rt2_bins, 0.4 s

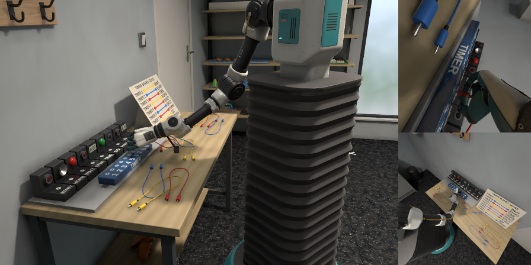R 463 -503 789, 31 -85 -43, 94 33 2, 1, tips 19 35 106, 21 57 108, 6 45 62, -11 43 55, -22 42 51. Base. Camera 957 726 1307, -54 -77 -34, -81 58 -3

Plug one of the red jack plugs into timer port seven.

0 126 129 124 128 128 128 255 129 135 123 130 122 123 128 128 128 128 128 128 128 128 128 128 128 128
